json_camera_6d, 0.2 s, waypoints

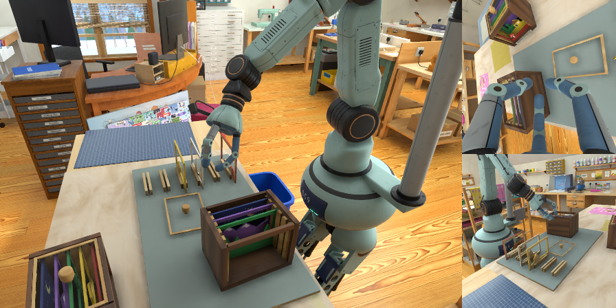R -51 23 730, -33 93 -15, 34 26 90, 26, tips 0 -21 147, 18 10 146, -18 11 146. Base. Camera 1501, 2 -86 -52
{"arm": {"position": [-0.051, 0.023, 0.730], "rotation": [-0.880, -0.250, 0.403, 0.339, 0.263, 0.903], "gripper": 0.026, "thumb": [0.000, -0.021, 0.147], "index": [0.018, 0.010, 0.146], "middle": [-0.018, 0.011, 0.146]}, "base": [0.000, 0.000, 0.000]}

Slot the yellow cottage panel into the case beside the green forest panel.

{"arm": {"position": [-0.099, -0.009, 0.798], "rotation": [-0.996, -0.036, 0.084, 0.073, 0.256, 0.964], "gripper": 0.025, "thumb": [0.000, -0.021, 0.147], "index": [0.017, 0.010, 0.146], "middle": [-0.018, 0.011, 0.146]}, "base": [0.000, 0.000, 0.000]}
